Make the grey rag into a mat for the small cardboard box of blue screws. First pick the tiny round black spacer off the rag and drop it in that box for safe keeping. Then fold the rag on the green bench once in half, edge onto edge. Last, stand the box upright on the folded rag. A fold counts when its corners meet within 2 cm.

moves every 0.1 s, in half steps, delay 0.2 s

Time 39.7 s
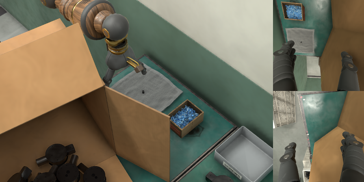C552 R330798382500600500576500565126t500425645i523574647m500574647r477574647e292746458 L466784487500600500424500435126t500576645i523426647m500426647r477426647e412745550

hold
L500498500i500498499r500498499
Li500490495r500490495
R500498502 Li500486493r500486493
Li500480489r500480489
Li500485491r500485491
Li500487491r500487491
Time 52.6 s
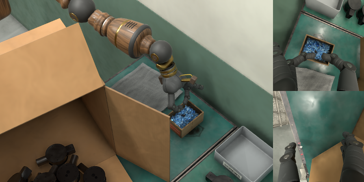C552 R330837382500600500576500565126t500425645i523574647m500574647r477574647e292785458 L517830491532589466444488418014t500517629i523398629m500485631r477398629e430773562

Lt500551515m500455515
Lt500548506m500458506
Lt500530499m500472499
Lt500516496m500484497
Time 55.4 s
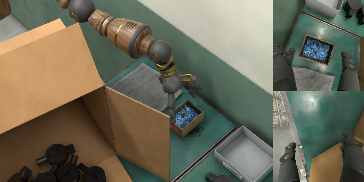C552 R330837382500600500576500565126t500425645i523574647m500574647r477574647e292785458 L517830491532589466444488418126t500576645i523398629m500426647r477398629e430773562

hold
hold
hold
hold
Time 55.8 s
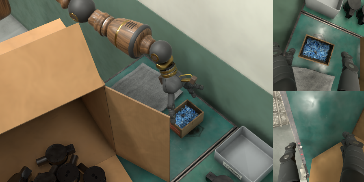C552 R330837382500600500576500565126t500425645i523574647m500574647r477574647e292785458 L517830491532589466444488418126t500576645i523398629m500426647r477398629e430773562

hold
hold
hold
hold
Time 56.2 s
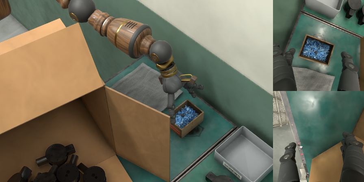C552 R330837382500600500576500565126t500425645i523574647m500574647r477574647e292785458 L517830491532589466444488418126t500576645i523398629m500426647r477398629e430773562

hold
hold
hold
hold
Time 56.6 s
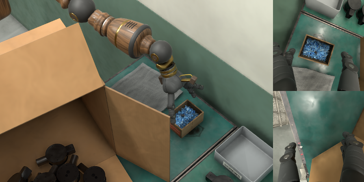C552 R330837382500600500576500565126t500425645i523574647m500574647r477574647e292785458 L517830491532589466444488418126t500576645i523398629m500426647r477398629e430773562

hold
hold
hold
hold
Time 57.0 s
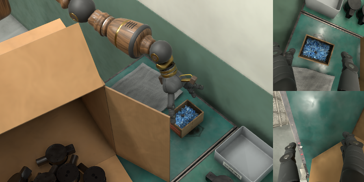C552 R330837382500600500576500565126t500425645i523574647m500574647r477574647e292785458 L517830491532589466444488418126t500576645i523398629m500426647r477398629e430773562

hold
L494498508500490506500t500492500m500508500
L487498513501480510500t500487500m500512500
L485500517503474510500t500488500m500511500
